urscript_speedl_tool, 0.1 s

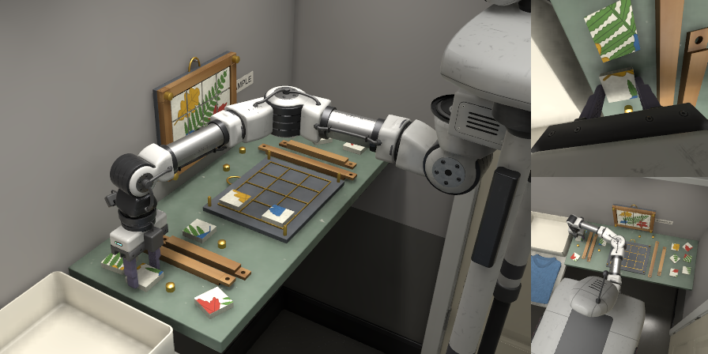R -226 807 939, 0 100 -1, 52 1 85, 54. Base. Camera 827, 1 53 85, 100 -2 0

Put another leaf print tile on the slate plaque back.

speedl(in_tool([0.000, 0.000, 0.000, 0.00, 0.00, 0.00]), a=5)
rq_move(156)
set_base([0.000, 0.000, 0.00])
